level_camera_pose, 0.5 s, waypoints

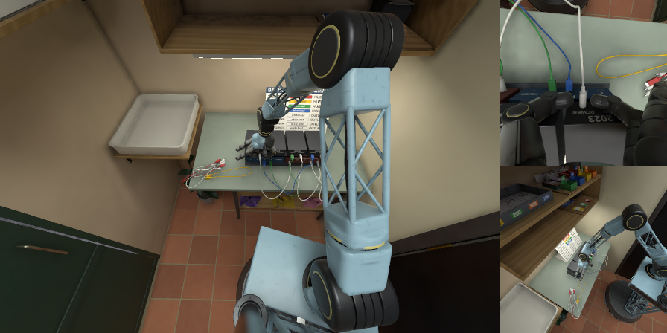R 54 795 593, -9 99 -6, -100 -9 3, 28, tips 0 -29 158, 30 122 160, 0 22 160, -30 125 157. Base. Camera 898, 0 83 55, 100 0 0
R513699398491599494400491503028t500500500i500500500m500500500r500500500 B500500500

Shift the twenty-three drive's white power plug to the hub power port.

R514688396491599494400491503023t500505500i500503497r500500499
